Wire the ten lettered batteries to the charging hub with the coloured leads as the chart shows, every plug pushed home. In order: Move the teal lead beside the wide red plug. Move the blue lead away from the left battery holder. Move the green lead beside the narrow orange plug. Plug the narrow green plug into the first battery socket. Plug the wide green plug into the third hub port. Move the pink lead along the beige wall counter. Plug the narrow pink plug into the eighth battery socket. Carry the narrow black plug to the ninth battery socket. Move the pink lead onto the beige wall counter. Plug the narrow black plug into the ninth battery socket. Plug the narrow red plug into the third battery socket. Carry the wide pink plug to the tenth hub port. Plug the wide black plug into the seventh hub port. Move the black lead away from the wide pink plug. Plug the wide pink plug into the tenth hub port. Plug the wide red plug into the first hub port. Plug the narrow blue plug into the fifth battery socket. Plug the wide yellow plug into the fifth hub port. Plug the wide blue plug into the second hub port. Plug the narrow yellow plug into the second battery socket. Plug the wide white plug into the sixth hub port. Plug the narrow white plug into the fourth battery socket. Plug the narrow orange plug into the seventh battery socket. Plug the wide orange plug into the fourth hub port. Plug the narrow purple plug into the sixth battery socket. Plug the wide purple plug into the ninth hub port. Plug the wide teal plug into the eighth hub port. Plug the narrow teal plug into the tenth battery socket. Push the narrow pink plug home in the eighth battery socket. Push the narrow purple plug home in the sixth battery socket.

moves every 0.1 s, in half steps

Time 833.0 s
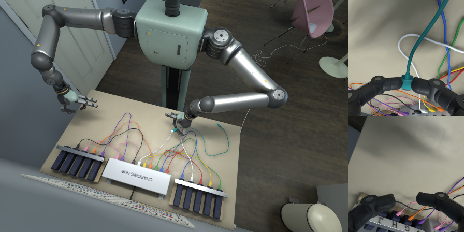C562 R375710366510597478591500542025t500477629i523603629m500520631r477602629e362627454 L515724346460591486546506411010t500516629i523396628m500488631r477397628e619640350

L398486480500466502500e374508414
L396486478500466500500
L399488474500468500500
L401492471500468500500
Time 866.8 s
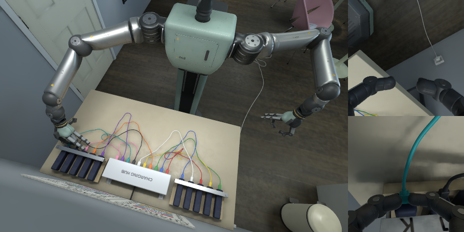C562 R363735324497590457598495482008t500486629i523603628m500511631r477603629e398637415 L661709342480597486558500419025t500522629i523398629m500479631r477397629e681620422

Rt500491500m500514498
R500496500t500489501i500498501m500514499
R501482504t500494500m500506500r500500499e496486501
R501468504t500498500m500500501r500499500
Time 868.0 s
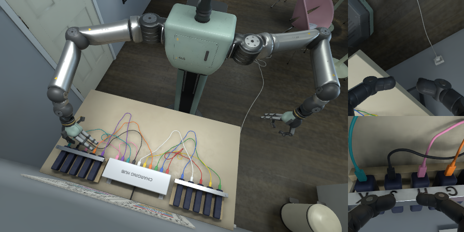C562 R383723319497590457598495481025t500478629i523602630m500520630r477603629e396632421 L661709342480597486558500419025t500522629i523398629m500479631r477397629e681620423

R560530489
R529532494
R510524502
hold
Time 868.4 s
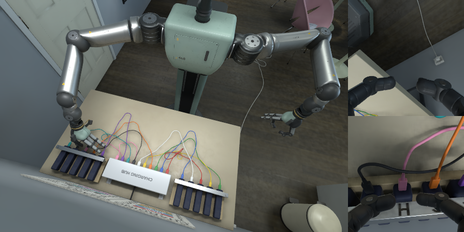C562 R390728318497590457598494481025t500478629i523602630m500520630r477603629e397633418 L661709341480597486558500419025t500522629i523398629m500479631r477397629e681620423

R499500504
hold
Rt500501500m500499500
R500506502t500501499m500498499
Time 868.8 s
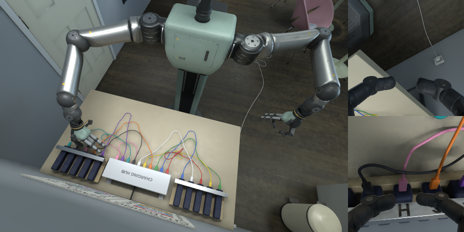C562 R390729318498590457598494481024t500478629i523602630m500520630r477603629e397633418 L661709342480597486558500419025t500522629i523398629m500479631r477397629e681620423

R498516502498502500500t500506497i500499501m500490496r500497502
R498520502t500503500i500501499m500498501r500499500
R500520502496500501500t500504498i500499500m500494498r500498501
R499516504t500499501i500501499m500503502r500502498
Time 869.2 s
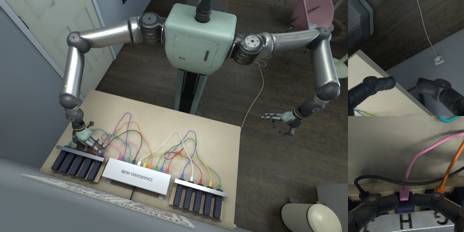C562 R389733318497589455598494481015t500482628i523600631m500515629r477600630e397635418 L661709341480597486558500419025t500522629i523398629m500479631r477397629e681620423

R499510504t500499501i500502498r500502499
R500504502t500499501i500504496r500501499
Ri500505496r500501500
Ri500505495
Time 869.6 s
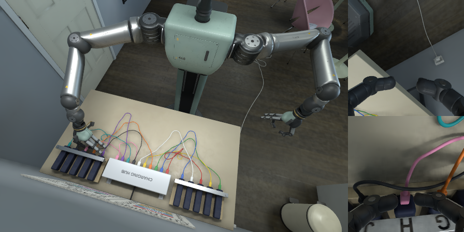C562 R389734318497589455598494481019t500481629i523602630m500517630r477602629e397636418 L661709342480597486558500419025t500522629i523398629m500479631r477397629e681620423

hold
Ri500501499
Rt500502500i500499501m500499500
R500500500t500505500i500498502m500495500
hold
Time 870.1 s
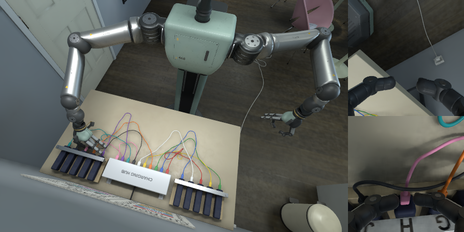C562 R389735318497589455598494481015t500483629i523604628m500515630r477603629e397636418 L661709342480597486558500419025t500522629i523398629m500479631r477397629e681620423

Rt500504500m500495500
Rt500503500m500495500
Rt500503500m500495500
Rt500501499i500499501m500496498r500499501
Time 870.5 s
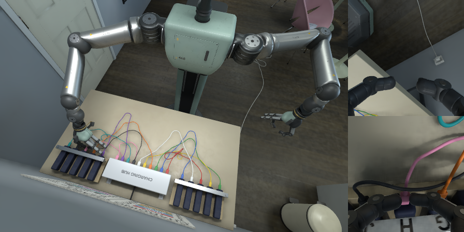C562 R389734318497589455598494481008t500485629i523603628m500511631r477603629e397636418 L661709342480597486558500419025t500522629i523398629m500479631r477397629e681620423

Rt500507496i500495504m500489493r500497503
Rt500505497i500494505m500492496r500496504
Rt500504498i500494505m500494497
Ri500495504m500493497
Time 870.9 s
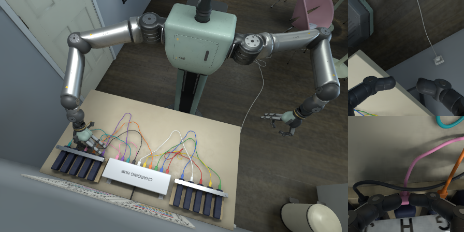C562 R389734318497589455598494481008t500485629i523600632m500511631r477599632e397636418 L661709342480597486558500419025t500522629i523398629m500479631r477397629e681620423

Rt500505497i500495504m500492496
Rt500506497i500495504r500499501
Ri500495504m500491495r500498501
Rt500507496i500495504m500490494
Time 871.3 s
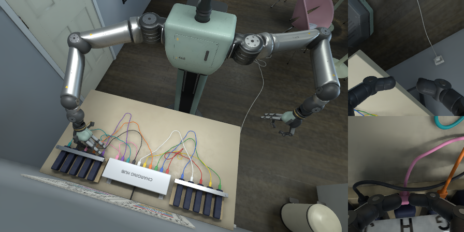C562 R389734318497589455598494481008t500485629i523598633m500510631r477597634e397636418 L661709342480597486558500419025t500522629i523398629m500479631r477397629e681620422

hold
Rt500508495i500495504m500488493r500495503
hold
Rt500509495m500487492
hold
Rt500510494i500497502m500485491r500497502
hold
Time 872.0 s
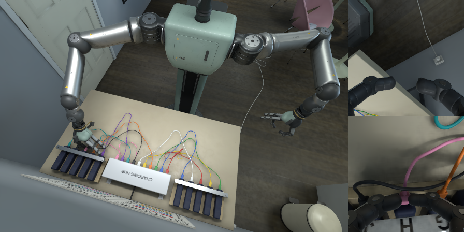C562 R389734318497589455598493481007t500485630i523596634m500510631r477594636e397636418 L661709342480597486558500419025t500522629i523398629m500479631r477397629e681620422

Rt500511493i500496503m500484490
Rt500512493i500494504m500483489r500497503
hold
Rt500513492m500482488r500495503
Rt500514491i500494504m500481487r500495503
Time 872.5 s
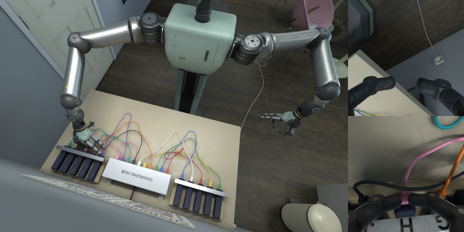C562 R389734318497589455598493481007t500485630i523594636m500510631r477593637e397636418 L661709342480597486558500419025t500522629i523398629m500479631r477397629e681620422

Ri500493504m500480486
Rt500515491m500479486r500493504
hold
Rt500516490i500494504m500478484
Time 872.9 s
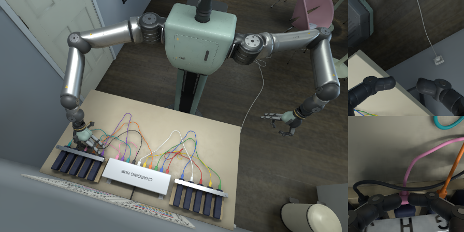C562 R389734318497589455598493481007t500485630i523592637m500510631r477591638e397636418 L661709342480597486558500419025t500522629i523398629m500479631r477397629e681620422

Rt500517489m500477483
hold
Ri500506496m500476482r500506496
Ri500512490r500516488
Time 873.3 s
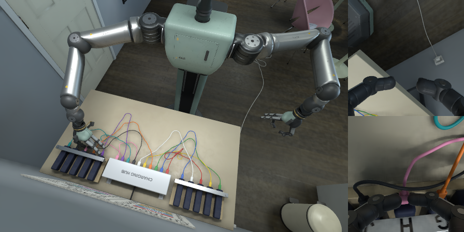C562 R389734318497589455598493481007t500485630i523594636m500510631r477592637e397636418 L661709342480597486558500419025t500522629i523398629m500479631r477397629e681620422

hold
R502500500r500513488
Rr500504496
hold
hold
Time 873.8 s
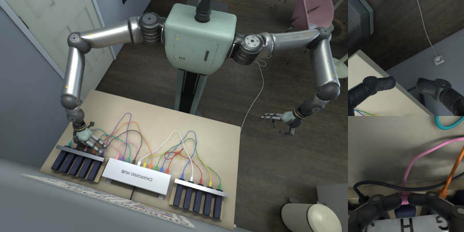C562 R389734318497589455598494481007t500485630i523603628m500510631r477606626e397636418 L661709342480597486558500419025t500522629i523398629m500479631r477397629e681620422

hold
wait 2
R500504502480494501500
R498504502461488502500
R494500497471490502500
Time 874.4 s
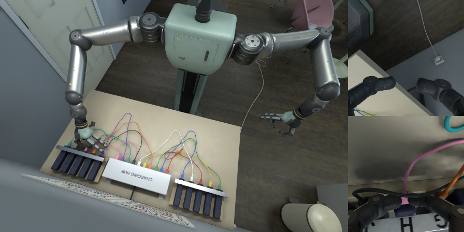C562 R389735318498581441599492487007t500486630i523603628m500510632r477606626e396638425 L661709342480597486558500419025t500522629i523398629m500479631r477397629e681620422

R496498489
R496496485
R497496483498500502500
hold
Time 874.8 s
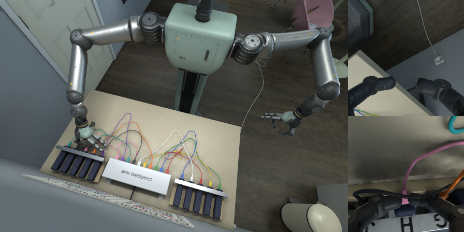C562 R389735318498580440599493487007t500486630i523603628m500510631r477606626e396638426 L661709342480597486558500419025t500522629i523398629m500479631r477397629e681620422

hold
R496494489
R497496491
R497496491
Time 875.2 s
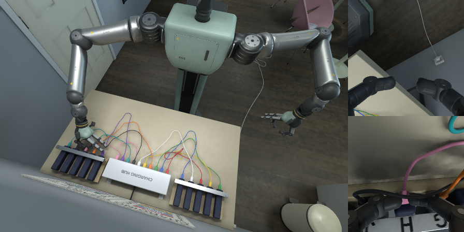C562 R389735318498580440599493487007t500486630i523603628m500510631r477606626e396638427 L661709342480597486558500419025t500522629i523398629m500479631r477397629e681620422

hold
hold
R504498513490502498500
R510500530486504498500
R509504532492502497500
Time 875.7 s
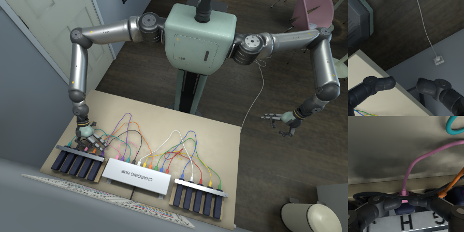C562 R389735319498576435599491486006t500485631i523603628m500509632r477606626e396638431 L661709341480597486558500419025t500522629i523398629m500479631r477397629e681620422

hold
hold
hold
hold
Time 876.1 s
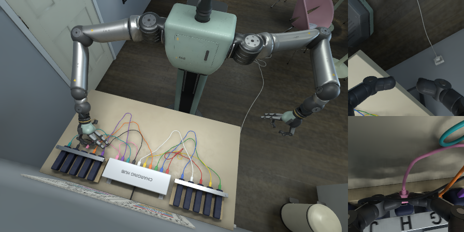C562 R390735322498575434599490486006t500486631i523603628m500509632r477606626e395638433 L661709342480597486558500419025t500522629i523398629m500479631r477397629e681620423

R500500502
hold
R501498508498500502500
R503498517494500501500
